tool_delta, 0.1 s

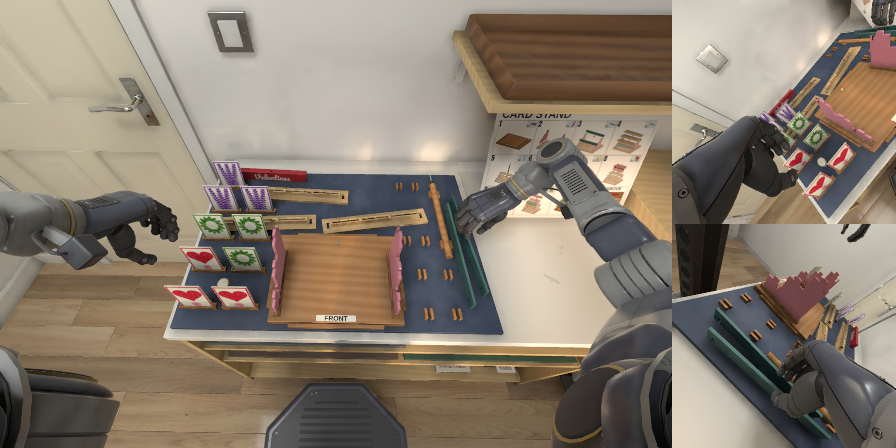R 353 609 408, -1 100 0, -98 -1 -22, 22, tips 14 28 125, 21 66 126, 4 65 125, -13 66 121, -27 68 110. L -289 402 242, 0 100 0, -32 0 -95, 30, tips 15 -24 124, 21 -69 125, 4 -69 125, -12 -70 122, -28 -72 109. Base. Head 0 54. Camera 682, 0 82 58, 100 0 0

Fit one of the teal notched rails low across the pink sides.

R500500507501500500500t500500500i500500500m500500500r500500500l500500500 L500500500500500500499t500500500i500501500m500500500r500500500l500500500 B500500500
